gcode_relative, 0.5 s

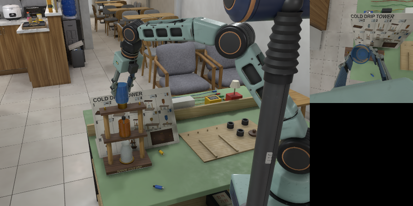R 404 571 382, 33 29 -90, 65 -76 -1, 56. Base. Camera -659 359 805, 91 6 -41, 6 -100 -2

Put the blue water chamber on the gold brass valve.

G91 G1 X0.8 Y0.7 Z4.1 A0.4 B-0.2 C0.0 S46.8
